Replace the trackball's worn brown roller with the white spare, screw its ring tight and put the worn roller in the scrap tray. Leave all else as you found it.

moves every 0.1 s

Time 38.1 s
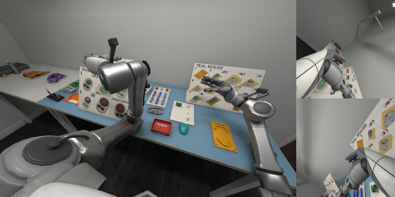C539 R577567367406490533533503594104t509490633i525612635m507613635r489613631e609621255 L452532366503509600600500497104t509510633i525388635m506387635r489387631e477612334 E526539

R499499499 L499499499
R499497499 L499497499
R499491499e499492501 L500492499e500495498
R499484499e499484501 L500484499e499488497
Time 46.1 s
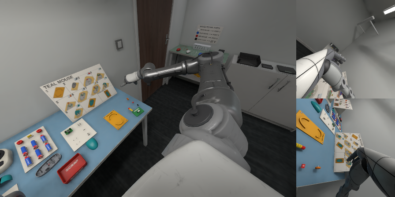C544 R464619416470584545407484468073t509490633i517610635m507547581r489544572e576550366 L355531227406509533533500594104t509510633i525388635m506387635r489387631e393610241 E454543

R543510495481515491500e511482494
R534506495485512493500e508484495
R525503496489509496500e506489496
R516502497493505497500e501495499 L500500498
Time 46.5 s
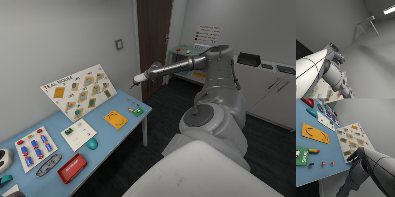C544 R480624414485595529401488489073t509490633i517610635m507547581r489544572e581544363 L355531227406509533533500594104t509510633i525388635m506387635r489387631e394611241 E454543

R507500498497503498500
hold
R500498498500500500500
hold
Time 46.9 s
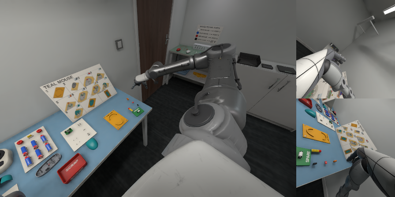C544 R482624413487596526401489492073t509490633i517610635m507547581r489544572e582542362 L355531227406509533533500594104t509510633i525388635m506387635r489387631e393611241 E454543

hold
B501503503
B504510512
B508520523
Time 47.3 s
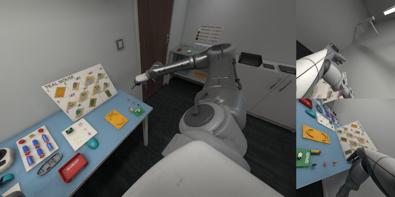C544 R481624413487596526401489492073t509490633i517610635m507547581r489544572e580542362 L355530227406509533533501594104t509510633i525388635m506387635r489387631e392611240 E454543

B512530535
B515541546
R497498497 B517549556
B519556564
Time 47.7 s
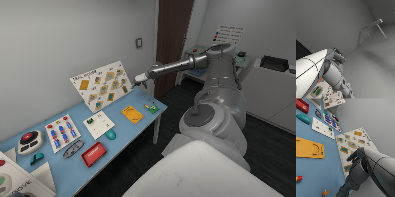C544 R481624413487596526401489492073t509490633i517610635m507547581r489544572e581542362 L355531226406509533533500594104t509510633i525388635m506387635r489387631e393611239 E454543

B521561570
B522565574
B523567577
B523568577
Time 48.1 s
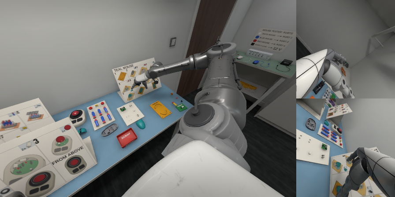C544 R482624413487596526401489492073t509490633i517610635m507547581r489544572e582542362 L355531226406509533533500594104t509510633i525388635m506387635r489387631e393611240 E454543

B522566575
B520562571
B519557565
B518549557
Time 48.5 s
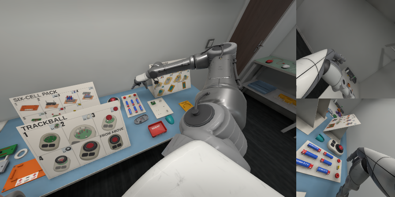C544 R483624413487596526401489492073t509490633i517610635m507547581r489544572e583542362 L356531227406509533534500594104t509510633i525388635m506387635r489387631e394610241 E454543

B515541548
B512532537
B508522525
B504511513
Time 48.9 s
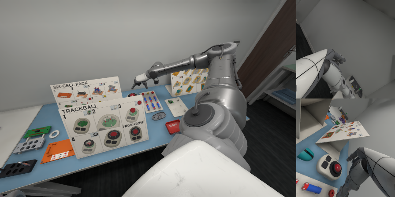C544 R483624414488596526401490492073t509490633i517610635m507547581r489544572e583542363 L356531227406509533534500594104t509510633i525388635m506387635r489387631e395610241 E454543

hold
hold
hold
hold
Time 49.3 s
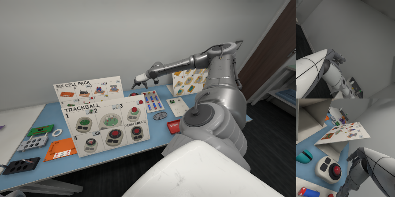C544 R482624413487596526401489492073t509490633i517610635m507547581r489544572e581542362 L356530227406509533533500594104t509510633i525388635m506387635r489387631e393610241 E454543

hold
hold
hold
hold
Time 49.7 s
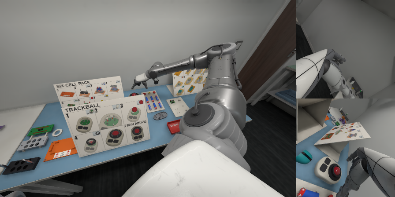C544 R482624413487596526401489492073t509490633i517610635m507547581r489544572e582542362 L355531227406509533533500594104t509510633i525388635m506387635r489387631e394611241 E454543

hold
hold
R498500499499504500500t501504501i500498501
R496503500498508500500t501508501i499494501
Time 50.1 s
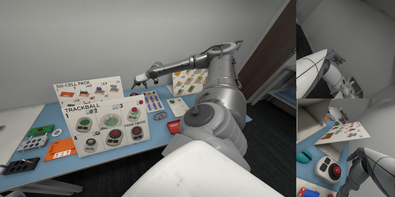C544 R482624414488596526401489494071t509491633i517610635m507547581r489544572e582543362 L355531227406509533533500594104t509510633i525388635m506387635r489387631e393611241 E454543

R493506501496513500500t502510500i500491500
R490508502495518501500t502510500i500490500
R488510502494522501500t502510500i500491500
R487512503494525501500t500501500i500499500
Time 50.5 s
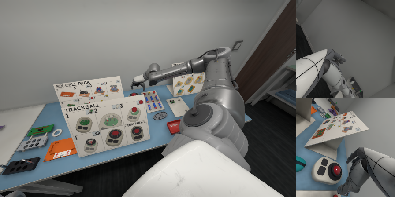C544 R478628415493598521402489518052t511504634i516597636m507547581r489544572e580549364 L355531227406509533533500594104t509510633i525388635m506387635r489387631e393611241 E454543

R486512504494527501500t500512500i500489500m500500498r500500498
R486512505493528501500t500501500i500500499m500500499r501500500
R487512504493527501500t501503500i500498500
R487512504494527500500t500506500i500493500
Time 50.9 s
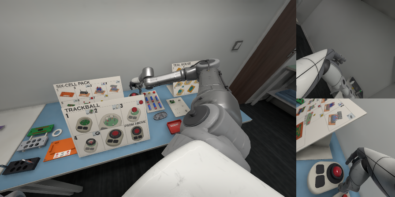C544 R473633417498599511416492554045t512509634i516594635m507547579r490543571e575562366 L355531227406509533533500594104t509510633i525388635m506387635r489387631e393610241 E454543

R488512504494525500500t501522498i501476498m500500498r499500497
R489510503494523500500t500499500i500501500m500500501r499500500
R491508503495519500500i500509500
R493506501497515500500
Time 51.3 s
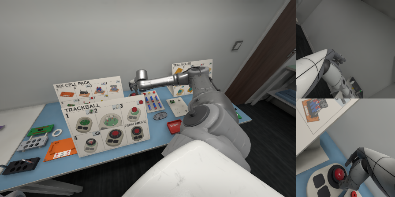C544 R469638418500600502438498578037t513514634i516588636m507547580r489543571e567571367 L355531227406509533533500594104t509510633i525388635m506387635r489387631e394610241 E454543

R495504501498511500500
R497502500499507500500t500499500
R498501499
R499500499500501500500
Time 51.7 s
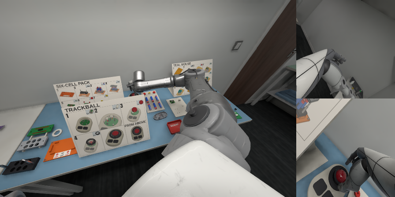C544 R467640419500600500447500585043t512510634i517591635m507547580r489543571e564574368 L356531227406509533533500594104t509510633i525388635m506387635r489387631e394610241 E454543

R500499499
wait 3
R500498498
R500497497
hold
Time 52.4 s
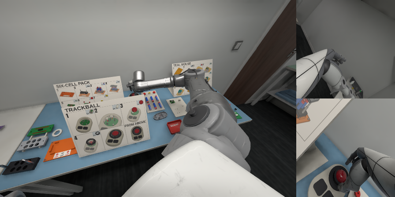C544 R467640419500600500447500585043t512510634i517591635m507547580r489543571e564574368 L356531227406509533533500594104t509510633i525388635m506387635r489387631e394610241 E454543

hold
hold
R502506499
R504512499
R503515499
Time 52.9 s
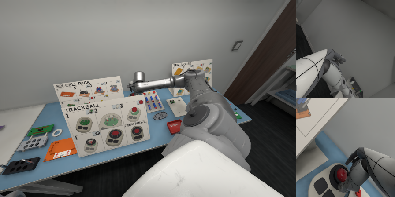C544 R468642419500600500447500585043t512510634i517591635m507547580r489543571e565575367 L356531227406509533533500594104t509510633i525388635m506387635r489387631e394610241 E454543

R501512499
R500507498
hold
hold
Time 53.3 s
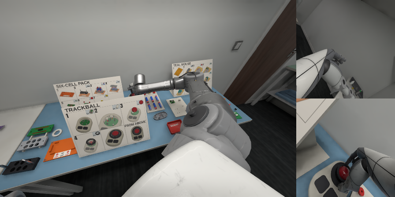C544 R468646418500600500447500585043t512510634i517591635m507547580r489543571e564578367 L355531227406509533533500594104t509510633i525388635m506387635r489387631e394610241 E454543

hold
Rt500501500i500496500
Rt501502500i500495500
Ri500495500
Ri500495500
Rt501502500i499500500
Ri500501500
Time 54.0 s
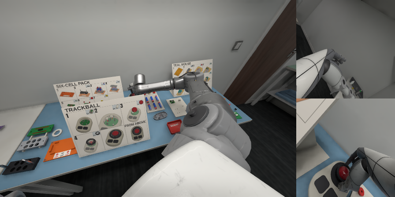C544 R468646418500600500447500585038t512513634i516588635m507547580r489543571e564578367 L356531227406509533533500594104t509510633i525388635m506387635r489387631e394610241 E454543

Rt500502500
Rt500503500
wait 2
Rt500504500i500494500m500500499
Rt500515498i501483498m500500497r500500497
Rt501525495i502473495m500500496
Rt502527495i503472494r500500497
Rt502529494i503471493m500500497r500500497
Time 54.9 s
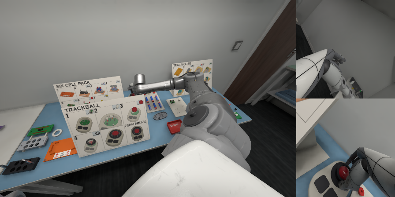C544 R468646418500600500447500585034t513516634i517585635m507547577r489544568e564578367 L355531227406509533533500594104t509510633i525388635m506387635r489387631e394610241 E454543

R500500499t502529494i503471493m500500497r500500497
R500500499500495500500t502529494m500500497r500500497e498496502
R500500498500485500500t502529494m500500497r500501497e502490502
R500500498500473500500t502529494m500500497r500501497
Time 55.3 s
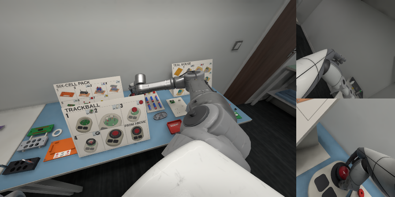C544 R468646419500600500440500580034t513516634i516585635m507547573r489544564e565576367 L355531227406509533533500594104t509510633i525388635m506387635r489387631e394610241 E454543

R500500498500461500500t502529494m500500497r500501497
R501500497499457500500t502529494m500500497e493466509
R501500498500459500500t502529494m500501497r500501498
R501500499500463500500t502529494
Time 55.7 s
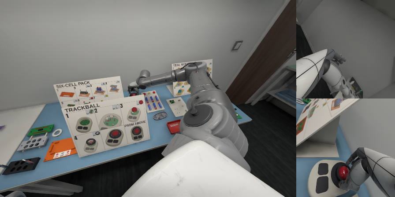C544 R468646419501600500407500537034t513516634i516585635m507547569r489545561e563564370 L355531227406509533533500594104t509510633i525388635m506387635r489387631e393611241 E454543

R501500498500463500500t502529494m500501499r500502499
R501499498499462500500t502529494
R501499498499459500500t502529494
R501499497499455500500t502529494
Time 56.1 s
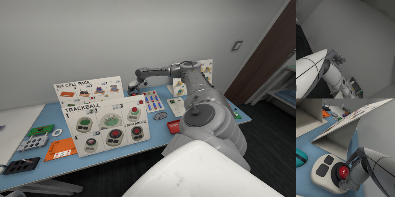C544 R468646419500600501401500484034t513516634i517585635m507548568r489547560e556566372 L356531227406509533533500594104t509510633i525388635m506387635r489387631e394611241 E454543

R500498497499456500500t502529494
R500498497499463499500t502528494
R500498497499475499500t502529494
R501498497499487499500t502528494
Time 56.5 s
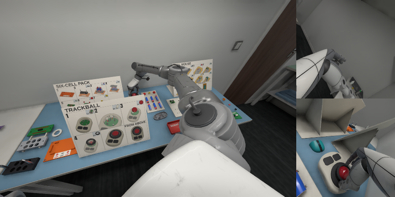C544 R469646418499600500422500438034t513516634i517585635m507548568r489547560e540572372 L356531227406509533533500594104t509510633i525388635m506387635r489387631e394610240 E454543

Rt501529494
Rt501529494
Rt501529494
Rt501529494
Rt500516498i501483498
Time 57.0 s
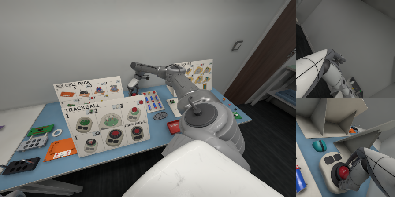C544 R469646418500600500424500435035t513515634i516586635m507548568r489547560e538572372 L356531227406509533533500594104t509510633i525388635m506387635r489387631e394610241 E454543

R500498498t500502500i500498500
Rt500499500i500501500
R500498498
Rt500499500i501500500
R500497498i500501500
R501497499501500500500t499496500i500504500
R501496500t499494500i500507500m500499505r500498505
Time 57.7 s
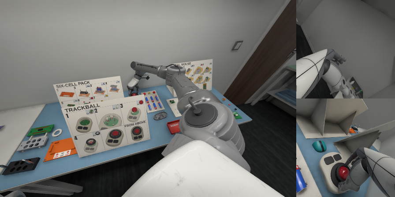C544 R469645418500600500424500435041t512511634i516590635m507548568r489547560e539572372 L356531227406509533533500594104t509510633i525388635m506387635r489387631e394610241 E454543

R501496500500505500500t499495500i500505500m500499506r500497507
R500497499500515500500t500498500m500500506r500497507
R501498498500526500500m500500507r500499505e530494499
R501499498501537500500m500500506r500500504
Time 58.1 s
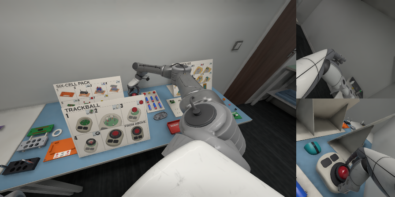C544 R469645418501600500410501456046t512508634i516593635m507547577r489544569e546570372 L356531227406509533533500594104t509510633i525388635m506387635r489387631e394610241 E454543

R501499498501544500500
R500498497501544501500m500500502
R499498497501541502500e525480497
R499499497501538502500
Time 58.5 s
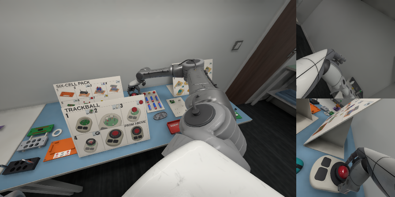C544 R469645419502600500401502516046t512508634i516593635m507547580r489544571e560562371 L355531227406509533533500594104t509510633i525388635m506387635r489387631e393610241 E454543

R498499497500536501500e515503495
R498500496500536501500e515529491
R498501498501541501500e509542490
R499500500502543501500
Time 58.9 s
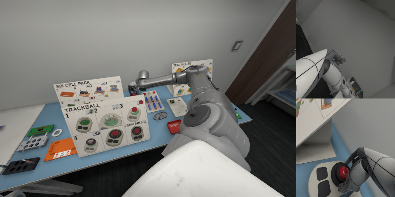C544 R468645418501600498424502565046t512508634i516593635m507547580r489544571e566569368 L355531227406509533533500594104t509510633i525388635m506387635r489387631e393610241 E454543

R498500501502537501500
R498500500502527501500
hold
R500499499501504499500
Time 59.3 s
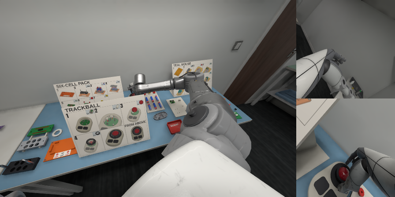C544 R468645419499600500447500585046t512508634i516593635m507547580r489544571e565578366 L355531227406509533533500594104t509510633i525388635m506387635r489387631e394611241 E454543

hold
hold
Ri500497500
Rt501503500i500495500
Ri500495500
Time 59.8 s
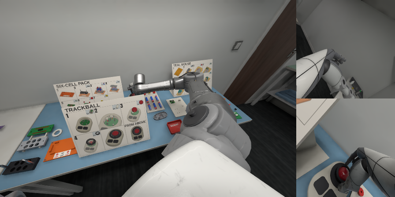C544 R468645419500600500448500585043t512510634i516590635m507547580r489544571e564578367 L356531227406509533533500594104t509510633i525388635m506387635r489387631e394611241 E454543

Ri500495500
Rt501502500i500495500
Ri500495500
Rt501502500i500495500
Rt499500500i500498500
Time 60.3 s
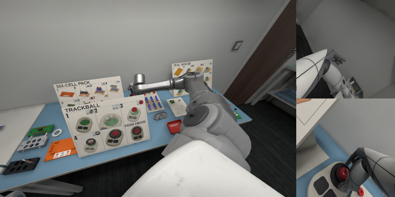C544 R468645419500600500448500585038t512511634i516584636m507547580r489544571e564578367 L356531227406509533533500594104t509510633i525388635m506387635r489387631e394611241 E454543

Rt500511499i501488498m500500498r500500499
Rt501523497i502477495m500500496r500500497
R500499498t502528495i503472493
R500499498t501527496m500500497r500500497
R500500498500496500500t502529495i504471493m500500497r500500497
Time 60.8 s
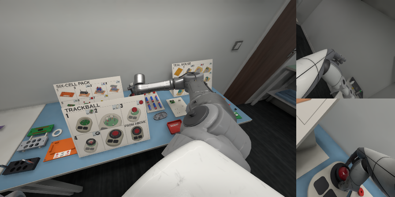C544 R468646419500600500447500585035t513514634i516582635m507547576r489544567e564578367 L356531227406509533533500594104t509510633i525388635m506387635r489387631e394611241 E454543

R500500498500487500500t502529495m500500497r500500497
R500499498500475500500t502529495m500500497r500501497
R500500497499463500500t502529495m500500497r500501497
R500500497499457500500t502529495m500500497r500501497e495465509
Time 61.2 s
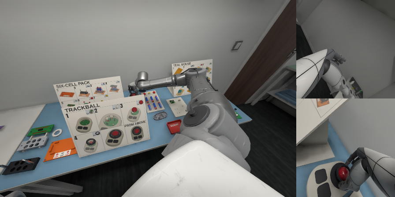C544 R468646419501600500418501558035t513514634i518582635m507547571r489545563e566572368 L355531227406509533533500594104t509510633i525388635m506387635r489387631e393611241 E454543

R501500498500459501500t502528494m500500497r500501497
R502499498500462501500t502529494m500501497
R501499498499463500500t502529495r500501498
R501499498499461499500t502528495r500501499
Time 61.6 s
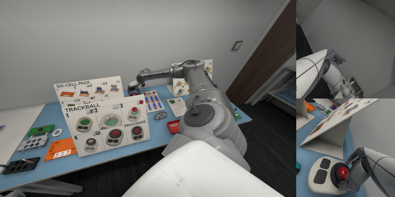C544 R468645419500600501400500507035t513514634i518583635m507548568r489546560e561563371 L355531227406509533533500594104t509510633i525388635m506387635r489387631e394610241 E454543

R501499498499459499500t502527495i501470492
R501499498499455500500t502528495
R501498498499456500500t502528495
R500498498499463500500t502528495
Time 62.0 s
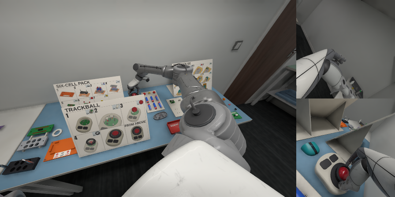C544 R468645418499600500414499450035t513514634i515583635m507548568r489547560e548570372 L356531227406509533533500594104t509510633i525388635m506387635r489387631e393610241 E454543

R500498498500474499500t502528495
R500498498500486499500t502528495
Rt502528495
Rt502528495
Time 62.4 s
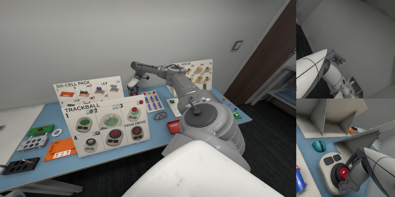C544 R468645418500600500424500435035t513514634i515582635m507548568r489547560e539572372 L356531227406509533533500594104t509510633i525388635m506387635r489387631e393610241 E454543

Rt502528495
Rt501517498i503482497
Rt500503500i500497500
R500498499t500499500i500501500
hold
Ri500501500
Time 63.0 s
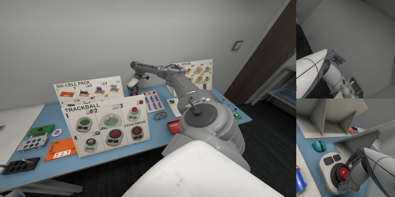C544 R468645418500600500424500435039t512512634i516585635m507548568r489547560e539572372 L356531227406509533533500594104t509510633i525388635m506387635r489387631e393610241 E454543

R500498499t500499500
R501497499t499496500i499503500
R502497499t499493500i500509500m500499505r500498504
R502497499500504500500t499496500m500500506r500499505
R501498499500513500500t500499500i501505500m500500506r500499507
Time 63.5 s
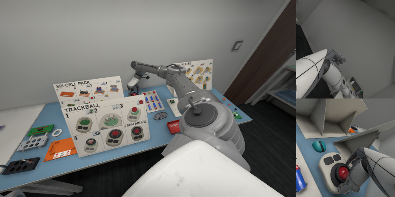C544 R469645418500600500423500437048t511506634i515593635m507548572r489545563e540572372 L356531227406509533533500594104t509510633i525388635m506387635r489387631e394610241 E454543

R501498498500525500500t500502500m500500506r500499506
R501499498500537500500m500499505r500499505e540490497
R501499498501544500500m500499504r500499503
R500499498501544501500r500499502
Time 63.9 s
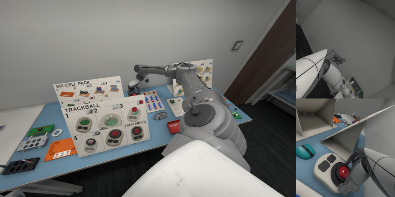C544 R469645419502600500402502478046t512508634i516594635m507547579r489544570e554567371 L356531227406509533533500594104t509510633i525388635m506387635r489387631e393610241 E454543

R499498497501542501500
R499499497500539501500m500500501
R498499496500536502500e517504494
R498500496501537501500e516529490
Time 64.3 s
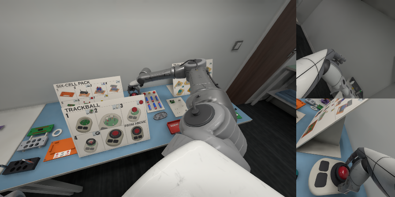C544 R469645419502600499406502533046t512508634i516594635m507547580r489543571e564563370 L355531227406509533533500594104t509510633i525388635m506387635r489387631e394610241 E454543

R498500497501541501500e511539489
R498500500502543501500
R498500501502538501500
R498500500502527500500
